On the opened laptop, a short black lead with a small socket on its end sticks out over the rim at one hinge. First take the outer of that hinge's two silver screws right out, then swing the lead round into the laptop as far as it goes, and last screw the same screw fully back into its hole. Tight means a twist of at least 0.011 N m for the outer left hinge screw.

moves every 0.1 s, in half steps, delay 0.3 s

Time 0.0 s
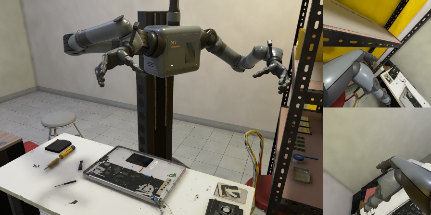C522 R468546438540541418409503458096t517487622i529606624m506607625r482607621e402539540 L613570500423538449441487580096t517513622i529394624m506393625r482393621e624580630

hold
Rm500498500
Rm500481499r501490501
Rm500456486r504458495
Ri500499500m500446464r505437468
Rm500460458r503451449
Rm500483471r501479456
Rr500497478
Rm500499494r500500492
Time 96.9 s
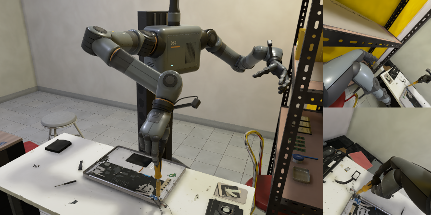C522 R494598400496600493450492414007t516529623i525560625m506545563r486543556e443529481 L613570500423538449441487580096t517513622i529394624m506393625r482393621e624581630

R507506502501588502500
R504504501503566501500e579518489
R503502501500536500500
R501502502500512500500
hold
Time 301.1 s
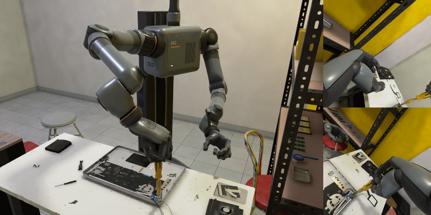C522 R496597398506600499598494479007t517530623i525562624m506545563r486543556e443526482 L548623448443504418418491557040t516482623i526425624m506425624r487460567e583606584

R498500501
R496500499
R493500498
R494500500
R496502501t502516495i499486495
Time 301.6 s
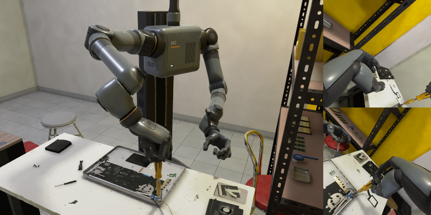C522 R496597399506600499598494480007t517530623i525562624m506545563r486543556e444527481 L548623448443504418418491557040t516482623i526425624m506425624r487460567e583606584

R498502501
R500502500
R500504500
hold
hold
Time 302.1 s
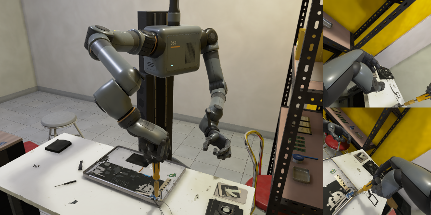C522 R494598398506600499598494480006t516530623i525562624m506545563r486543556e444527481 L548623448443504418418491557040t516482623i526425624m506425624r487460567e583606584

hold
R503498501
hold
R503498501
hold
R501500502t505515495
R501500502
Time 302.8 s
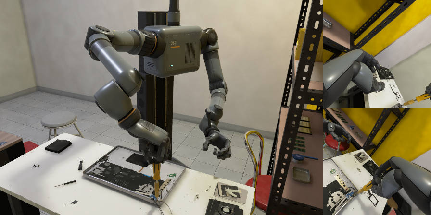C522 R494598398506600499598494480006t516530623i525562624m506545563r486543556e444527481 L548623448443504418418491557040t516482623i526425624m506425624r487460567e583606584

hold
hold
hold
R501500502
R501502502
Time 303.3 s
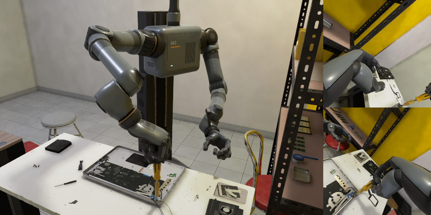C522 R495598399506600499598494480006t517530622i525562624m506545563r486543556e444527481 L548623448443504418418491557040t516482623i526425624m506425624r487460567e583606584

R500504500
R500504500
R500504500
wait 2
R501500502
hold
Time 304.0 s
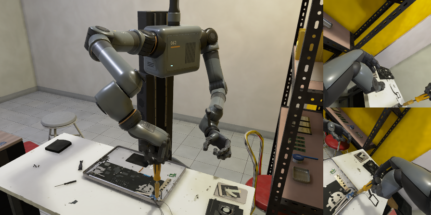C522 R495599399506600499598494480006t517530622i525562624m506545563r486543556e444528481 L548623448443504418418491557040t516482623i526425624m506425624r487460567e583606584

R502498499
R502496499
hold
hold
hold
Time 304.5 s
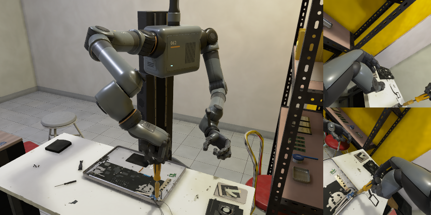C522 R495599399506600499598494480006t517530622i525562624m506545563r486543556e444527481 L548623448443504418418491557040t516482623i526425624m506425624r487460567e583606584

hold
R500498500
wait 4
R502498499
hold
hold
R500500500
hold
hold
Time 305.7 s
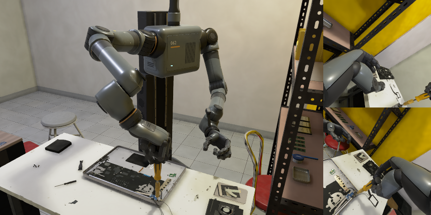C522 R495598398506600499598494480006t517530622i525562624m506545563r486543556e444527481 L548623448443504418418491557040t516482623i526425624m506425624r487460567e583606584

hold
R500500500
hold
R500502500
R500504500
R500504500
R498504501
hold
R500504500
hold
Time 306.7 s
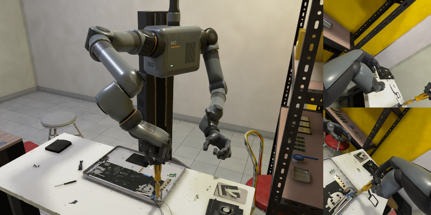C522 R495599398506600499598494480006t517530622i525562624m506545563r486543556e445528481 L548623448443504418418491557040t516482623i526425624m506425624r487460567e583606584

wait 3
R498504501500510500500e494488506
R498504501500524500500
R496504501500536500500
R496504501501542502500
R496504501499542503500
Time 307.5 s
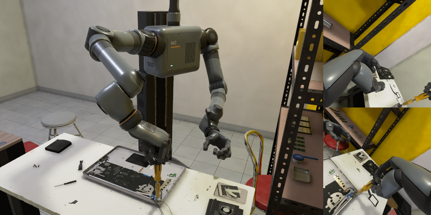C522 R495599398506600499597494477006t517531622i525562624m506545563r486543556e444527481 L548623448443504418418491557040t516482623i526425624m506425624r487460567e583606584

R496504501498542501500
R498504501500540500500
R499504503500540500500
R499504503500544500500
R499504503500548500500
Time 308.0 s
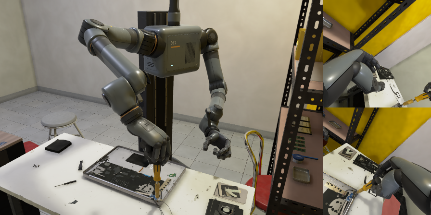C522 R494599398505600497585495447006t517530622i525562624m506545563r486543556e437522487 L548623448443504418418491557040t516482623i526425624m506425624r487460567e583606584

R499504504500548500500
R500504506500550500500
R500504506498560501500
R499504504498572501500
R499504504500580500500e519502483
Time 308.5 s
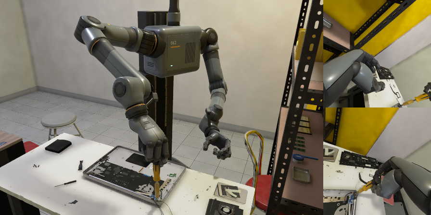C522 R493599398503600496552495415006t517530622i525562624m506545563r486543556e433520490 L548623448443504418418491557040t516482623i526425624m506425624r487460567e583606584

R501504504500584500500
R501504504499576503500
R499504504499560503500
R499504503501536502500
R498504501501516502500
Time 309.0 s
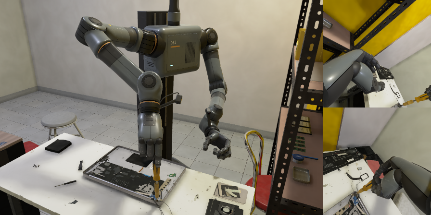C522 R493599399500600495487495401006t517530622i525562624m506545563r486543556e436521488 L548623448443504418418491557040t516482623i526425624m506425624r487460567e583606584

hold
hold
hold
R501504502500520500500
R501504502500542500500e535500479
